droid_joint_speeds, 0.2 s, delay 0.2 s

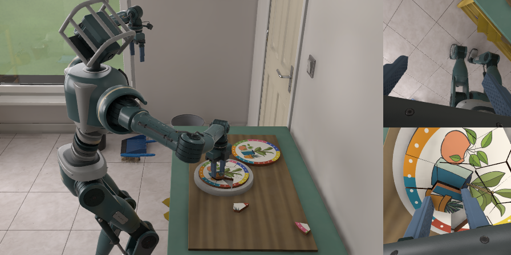R joints 72 71 -87 110 -101 79 -64, 401 -340 71, 0 0 -100, 97 25 0, 41. L joints 143 66 -106 114 -57 110 -129, 329 301 399, 0 -1 -100, 0 -100 1, 110. Torso joints 385. Base. Camera -418 -1526 1033, 45 77 -47, 87 -50 1

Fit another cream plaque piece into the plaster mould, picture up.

[-0.03, -0.01, -0.02, -0.02, -0.03, -0.04, 0.00, 0.68, 0.00, 0.00, 0.00, 0.00, 0.00, 0.00, 0.00, 0.00, 0.000, 0.000, 0.000, 0.00]
